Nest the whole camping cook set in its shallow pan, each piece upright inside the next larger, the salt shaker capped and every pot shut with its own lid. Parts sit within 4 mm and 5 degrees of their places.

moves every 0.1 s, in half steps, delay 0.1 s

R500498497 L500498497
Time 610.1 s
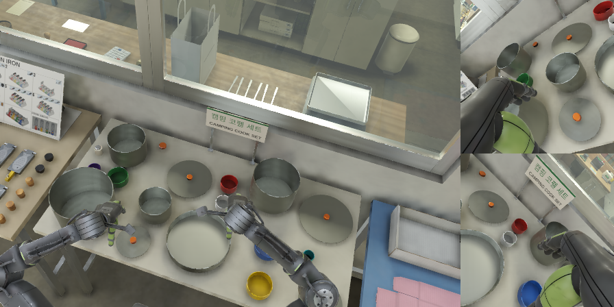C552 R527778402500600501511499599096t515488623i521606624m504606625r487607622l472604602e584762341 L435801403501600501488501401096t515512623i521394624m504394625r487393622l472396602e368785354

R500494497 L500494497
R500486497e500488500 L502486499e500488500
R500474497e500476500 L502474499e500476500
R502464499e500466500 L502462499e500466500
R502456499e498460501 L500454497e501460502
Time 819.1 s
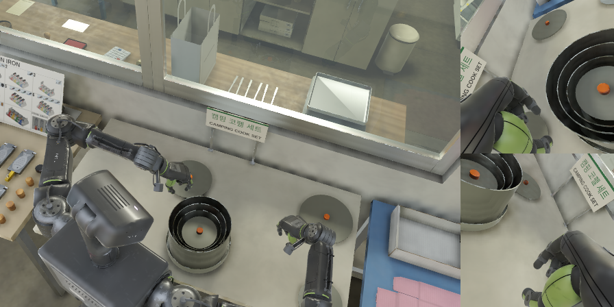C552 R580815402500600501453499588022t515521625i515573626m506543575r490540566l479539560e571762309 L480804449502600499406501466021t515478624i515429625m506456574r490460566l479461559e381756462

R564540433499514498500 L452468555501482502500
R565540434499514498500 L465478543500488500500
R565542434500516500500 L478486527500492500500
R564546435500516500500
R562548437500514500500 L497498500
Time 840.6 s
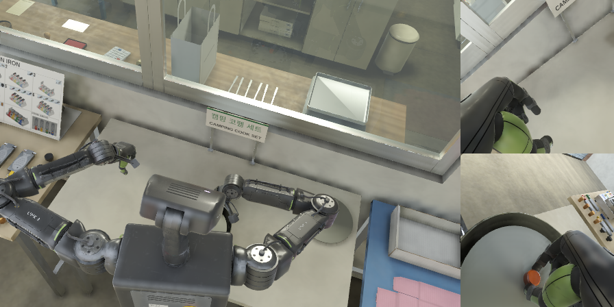C552 R503821419499600501402499478009t515530624i516563625m507545563r490542556l478542551e599773410 L436798461501600501469501405021t515478624i515429625m506456574r490460566l479461559e364756397

hold
hold
R500500497
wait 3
Rt500506498i500494498
R502498499t499500500i500499500
R502494499t500498500i500502500
R502490499t500496500i500504500
R500484497t500494500i500506500m500499503r500499502l500499501
R500482497i500506500m500499507r500498506l501497503
R500486497m500498507r500499505l500499504
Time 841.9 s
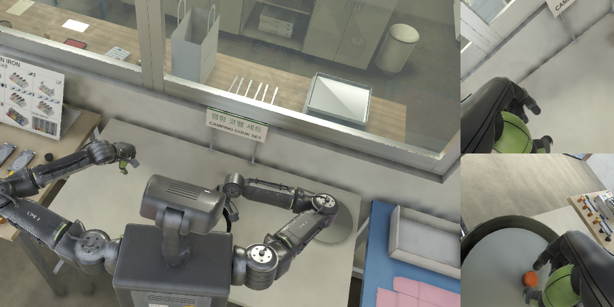C552 R503818419499600501402499478018t515523624i516570625m507544566r490541558l478541552e599772410 L436798461501600501469501405021t515478624i515429625m506456574r490460566l479461559e364756397

Rm499499507r500499503l500499503
Rr500500502l500501504
Rm500500503r500500502l501499504
R503496500t500498500i499502500r500500502l501499504 L502496496
R511480501500502500500r500500502 L504490492502506499500
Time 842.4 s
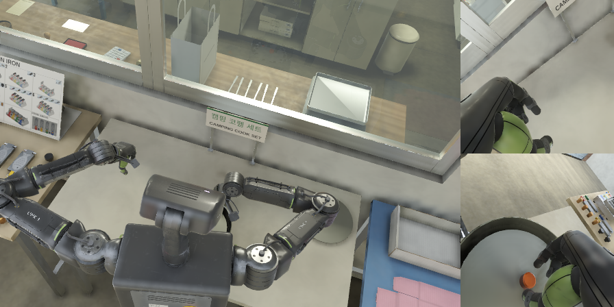C552 R503817419499600501402499478020t515522624i515572625m506543573r490541563l479539558e599772410 L436798461501600501469501405021t515478624i515429625m506456574r490460566l479461559e364756397

R524464504500506500500r500500502 L505484486504512495500
R553462510500512500500r500500502 L507482479504520492500
R581468516500518500500r500500502 L509482473504526489500
R598482522500522500500 L511484469503530488500
R604494526500524500500 L511484469502532486500
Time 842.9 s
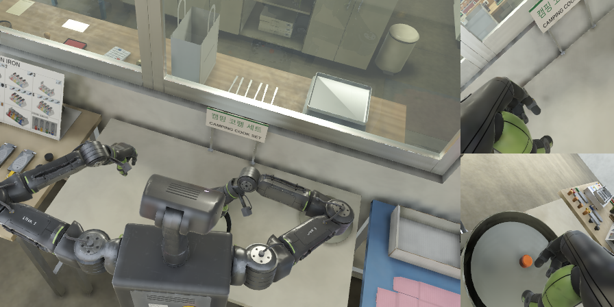C552 R519809424499600501400499491023t514521624i515573625m507543574r490540566l479539559e611767397 L438794456509600503451507413021t515478624i515429625m506456574r490460566l479461559e360756389

R605504525500524500500 L510486470502534486500
R604508526500524500500 L510486470502534483500
R602512524500524500500 L510488470501532484500
R602516524499524498500 L508488471499532486500
R602518524499522498500 L509488473499534486500
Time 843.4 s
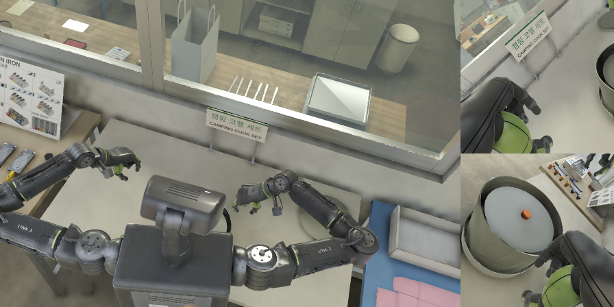C552 R547812431499600501401499514023t514521624i515573625m507543574r490540566l479539559e621764374 L441791448523597500429516432021t515478624i515429625m506456574r490460566l479461559e358757382

R601520526500522500500 L509488473499534486500
R601522526500524500500 L509488473499532486500
R600524524500524500500 L508490474497528487500
R600524524502522499500 L506492478497524490500
R600526524500522497500 L505492486499516493500
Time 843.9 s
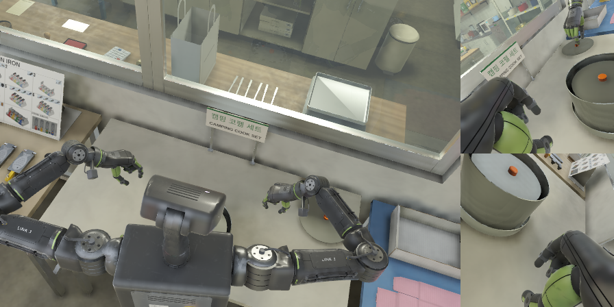C552 R575819438498600501406498535023t514521624i515573625m507543574r490540566l479539559e623761362 L444788441533594491415525453021t515478624i515429625m506456574r490460566l479461559e358758381

R598528522499524498500 L502496493499508496500
R598530522500524500500
R597532524502522499500
R595534525502522499500
R594536523502522499500e500506520
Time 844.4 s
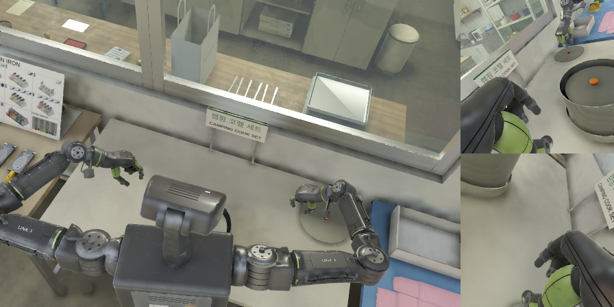C552 R602828446498600501416498555023t514521624i515573625m507543574r490540566l479539559e623763363 L444788440534593489414526456021t515478624i515429625m506456574r490460566l479461559e358758382

R596538522500522497500
R594538523500522497500
R589544520500522500500
R580550519500520500500
R569554517500516497500
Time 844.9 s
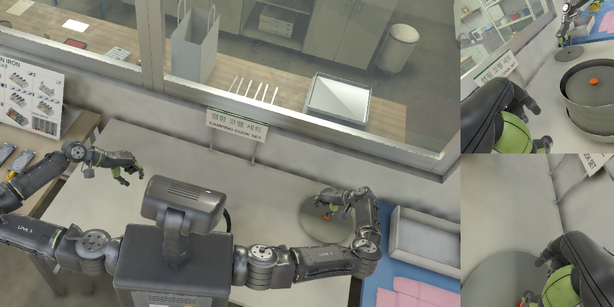C552 R627840452498600501429498570023t515521624i515573625m507543574r490540566l479539559e621768372 L444788440534593489414526456021t515478624i515429625m506456574r490460566l479461559e358758382

R543550510500510497500
R517542502 L498498497
R502522499
R499504498
hold
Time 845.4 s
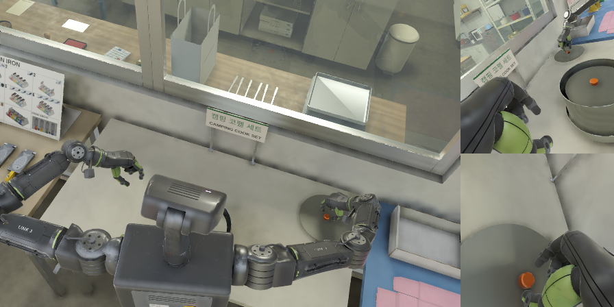C552 R633850454499600501432499574023t515521624i515573625m507543574r490540566l479539559e618774378 L444788440534593489414526456021t515478624i515429625m506456574r490460566l479461559e358758381

hold
L499498498
hold
R494496499 L496500498
hold
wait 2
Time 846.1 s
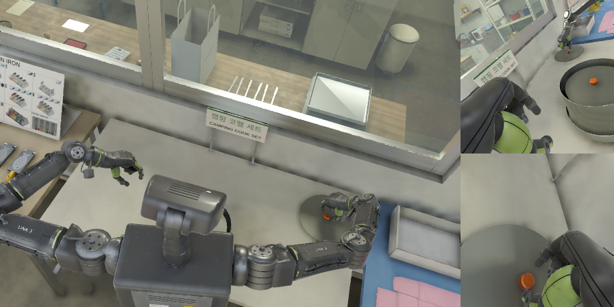C552 R633849454499600501432499574023t515521624i515573625m507543574r490540566l479539559e618774378 L444788440534593489414526456021t515478624i515429625m506456574r490460566l479461559e358758381

R499508498
R499518498502502499500
R499520498
R499518498
R499510498
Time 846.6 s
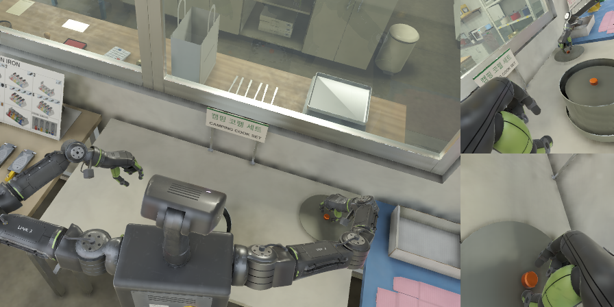C552 R633853454500600501433499574023t515521624i515573625m507543574r490540566l479539559e617776379 L444788440534593489414526456021t515478624i515429625m506456574r490460566l479461559e358758381

hold
hold
Rt500505500i500495500
Rt500511500i500489500
hold
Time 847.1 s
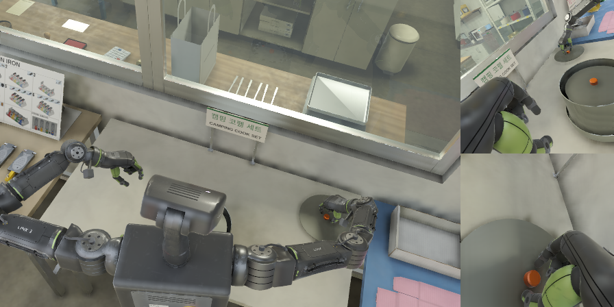C552 R633854454500600501433499574017t515524624i515569625m507543574r490540566l479539559e617776379 L444788440534593489414526456021t515478624i515429625m506456574r490460566l479461559e358758381

Rt501501500i501499500
Rt501505499i501494499m500500499r500500499l500500499
Rt501511497i502489497m500500497r500500497l500500497
R498498497t501513496i502487496l501500497
R498486497t501514496i502487496m500500497r500500497
R496468498m500500497r500500497l501501497
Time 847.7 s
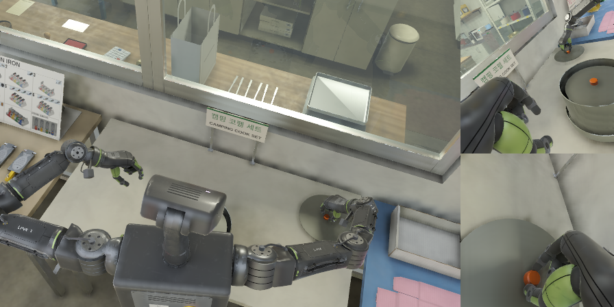C552 R633854453500600501433499574009t515530624i516563625m507543571r490540563l479539557e618776379 L444788440534593489414526456021t515478624i515429625m506456574r490460566l479461559e358758381

R488446497500498500500t501513497m500500497e514468482 L498498497
R474434492500494500500m500500497r500500497l500500498e515458471
R451426485500488500500m500500497r500500497l500500498
R430424481500484500500
R414428478500480500500m500500497r499501498l500501498
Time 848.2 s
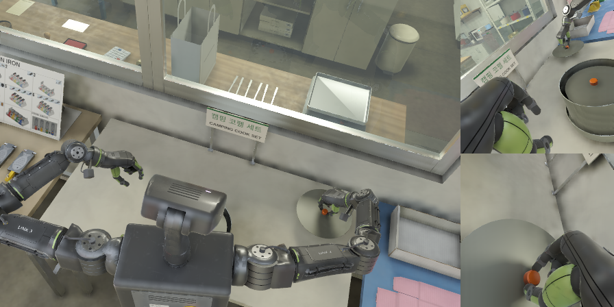C552 R623837451500600501427499568009t515530624i516563625m507543566r491540559l479540553e622766369 L444788440534593489414526456021t515478624i515429625m506456574r490460566l479461559e358758381

R408434475498478501500
R405440475498478501500
R403446476500478500500m500501499r500501499l500501499
R400450476501478502500
R399450474500478503500
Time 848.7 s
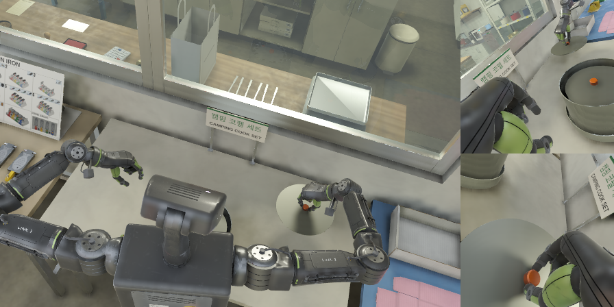C552 R597822445500600501415500552009t515530624i516563625m507544563r490542557l478541551e623761361 L444788440534593489414526456021t515478624i515429625m506456574r490460566l479461559e358758381

R400452472498476501500m500501499r500501499
R400456472498476501500
R398458473501476502500
R395460472501476502500
R395462472498476501500
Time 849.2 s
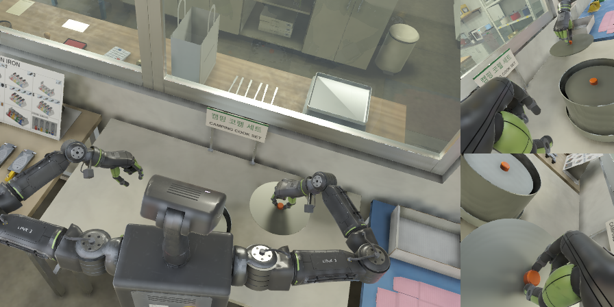C552 R570811437500600501405500532009t515530624i516563625m507545562r490542556l478541551e623760364 L444788440534593489414526456021t515478624i515429625m506456574r490460566l479461559e358758381

R398464473498476501500e496502544
R395468472500476500500e492500552
R395470472500476500500e486502564
R394472471498476501500
R394474471500476503500
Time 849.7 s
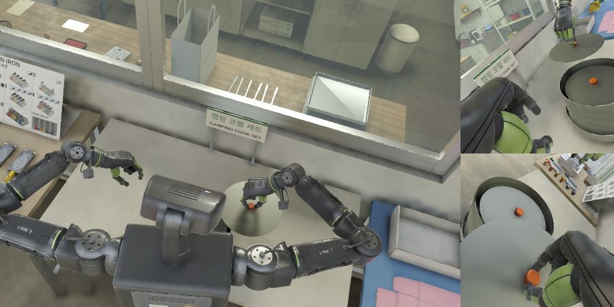C552 R541803430500600500400500509009t515530624i516563625m507545562r490542556l478541551e619761380 L444788440534593489414526456021t515478624i515429625m506456574r490460566l479461559e358759381

R394480471501476502500
R394484471500476500500
R394492471500474500500e442500598
R395502472501476502500e437502592
R410522476501480502500e438512576
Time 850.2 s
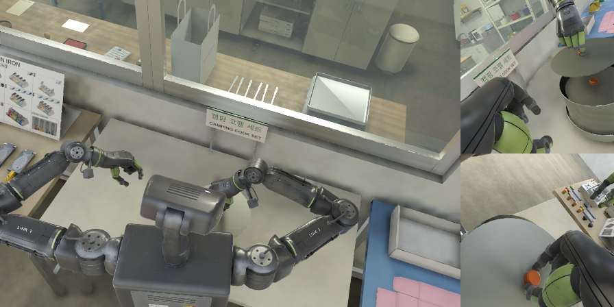C552 R512801423500600501401500486009t515530624i516563625m507545562r490542556l478541551e606762405 L444788440534593489414526456021t515478624i515429625m506456574r490460566l479461559e358758381

R433538479500484503500e446522554
R465542487
R489536493501498502500
R502520496
R503506498t502513496
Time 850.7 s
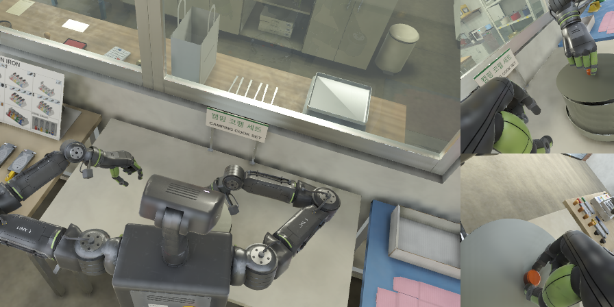C552 R502810420499600500402500478009t515530624i516563625m507545562r490542556l478541551e599768412 L444788440534593489414526456021t515478624i515429625m506456574r490460566l479461559e358758381

R503498500500500500500
hold
hold
hold
hold
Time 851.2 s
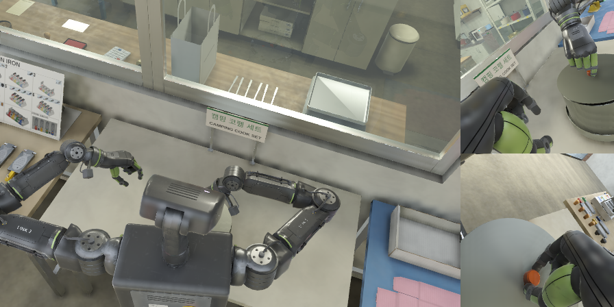C552 R502810420500600500402500478009t516530624i516564625m507545562r490542556l478541551e599768412 L443788440534593489414526456021t515478624i515429625m506456574r490460566l479461559e358758381

R505498496
hold
hold
hold
R503502498
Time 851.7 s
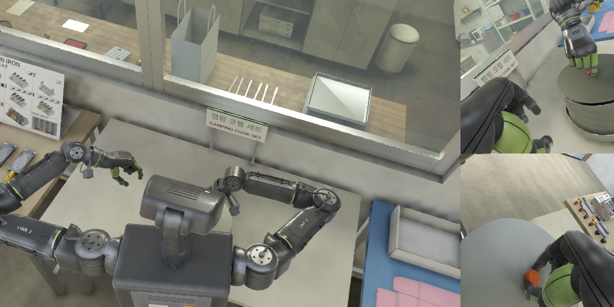C552 R503810420500600500402500478009t516530624i516564625m507545562r490542556l478541551e599768412 L444788440534593489414526456021t515478624i515429625m506456574r490460566l479461559e358758381

R505506496501500502500
R505510496
R504512495
R502512496
R502510499
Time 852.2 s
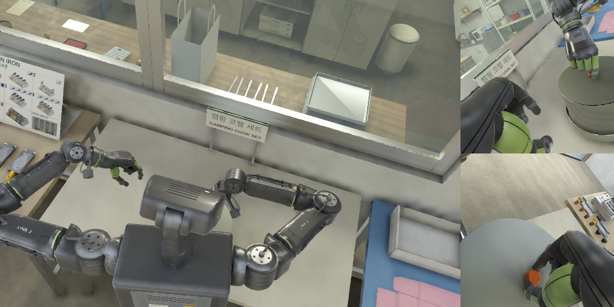C552 R503814419499600501402499478009t516530624i516564625m507545562r490542556l478541551e600770410 L444788440534593489414526456021t515478624i515429625m506456574r490460566l479461559e358758381

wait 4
Rt500506498i500494498
R500496497t500500501i500499500
R500492497t500498500i500502500
R502490499t500496500i500504500
R502484499t500494499i500506500m500499503r500499502l500499501
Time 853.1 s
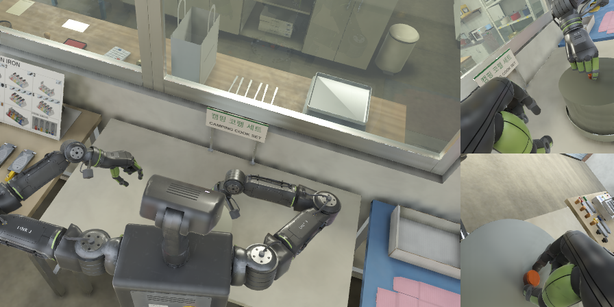C552 R503814420499600501402499478013t516528624i516565625m507545562r490542556l478541551e600770411 L444788440534593489414526456021t515478624i515429625m506456574r490460566l479461559e358758381

R503482498t500495500m500499506r500497503l501497503
R502486496m499500507r500499506l500498505
Rm499500506r500499504l500499503
Rm500500505r500500503l500500502
Rt499500500i499501500m500499504r500500502l501500502
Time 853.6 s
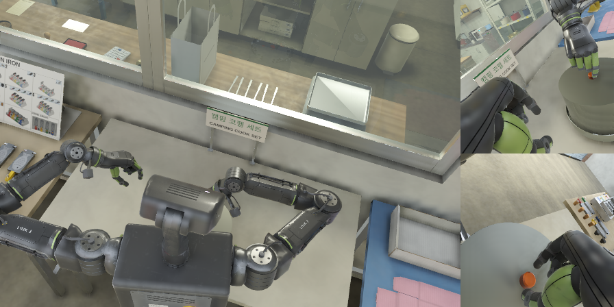C552 R503811419499600501402499478020t516522624i516571625m506544570r490540562l478539555e600768411 L444788440534593489414526456021t515478624i515429625m506456574r490460566l479461559e358758381

R502496499t499494500i499507500m500500502r500500502
R506478498t500482500i500518500m500500502r500500502
R514458499t500473500i500526500r500500502l500500502
R543450497r500500502
R574452494l500500502
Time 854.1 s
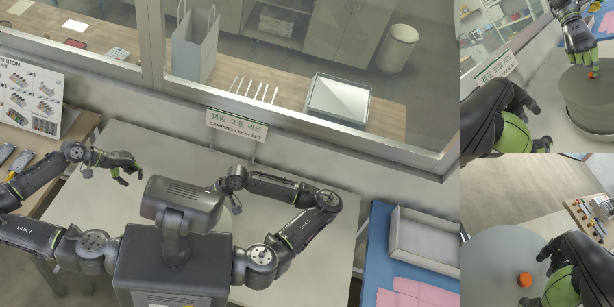C552 R505805420499600501402499478053t515501625i515594626m506544574r490540565l479539558e603765408 L443788440534593489414526456021t515478624i515429625m506456574r490460566l479461559e358758381

R595460489e562478419
R604470490i500501500e563480408
R604480493e553486408 Le500500503
R595486492e543494411
R576488494
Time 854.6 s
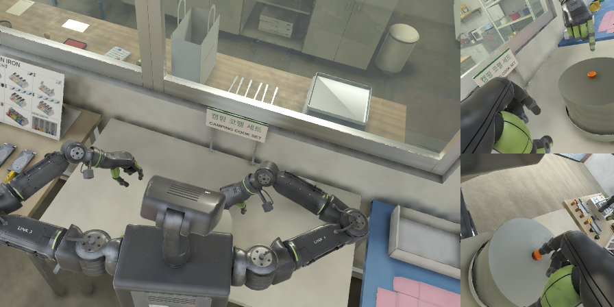C552 R531797418499600501402499479063t515494624i515599625m506544574r490540566l479539560e618761384 L444788440534593489414526456021t515478624i515429625m506456574r490460566l479461559e358757381

R552498495
R526498498
R507496499500500500500
hold
hold
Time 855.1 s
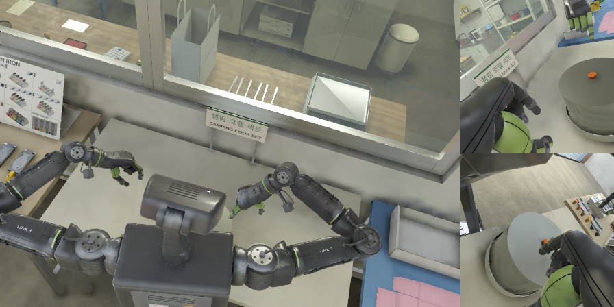C552 R541796417499600501402499478063t515494624i515599625m506544574r490540566l479539560e620760378 L444788440534593489414526456021t515478624i515429625m506456574r490460566l479461559e358757381

hold
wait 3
R498500497
hold
R500498497
hold
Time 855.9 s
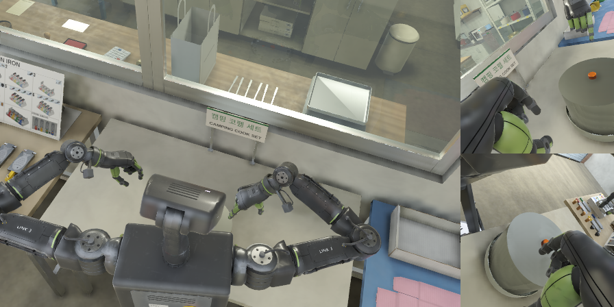C552 R541796417499600501402499478063t515494624i515599625m506544574r490540566l479539560e620760378 L444788440534593489414526456021t515478624i515429625m506456574r490460566l479461559e358757381

hold
hold
hold
hold
hold
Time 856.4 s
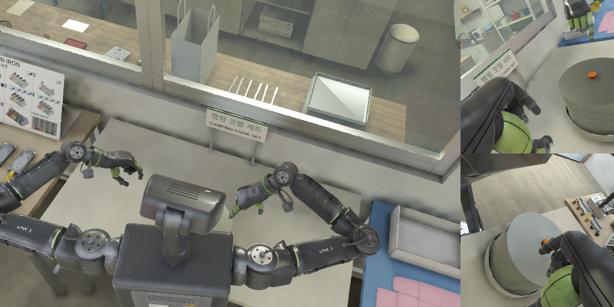C552 R541796417499600501402499478063t515494624i515599625m506544574r490540566l479539560e620760378 L444788440534593489414526456021t515478624i515429625m506456574r490460566l479461559e358757381

hold
hold
hold
hold
hold
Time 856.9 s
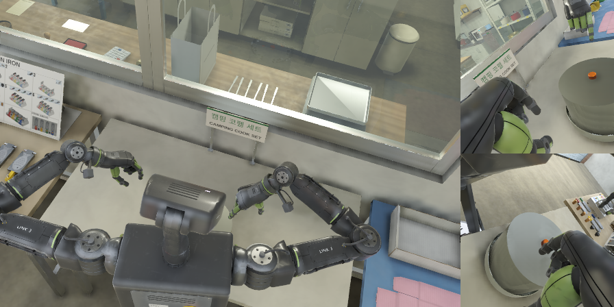C552 R541796417499600501402499478063t515494624i515599625m506544574r490540566l479539560e620760378 L444788440534593489414526456021t515478624i515429625m506456574r490460566l479461559e358757381

done
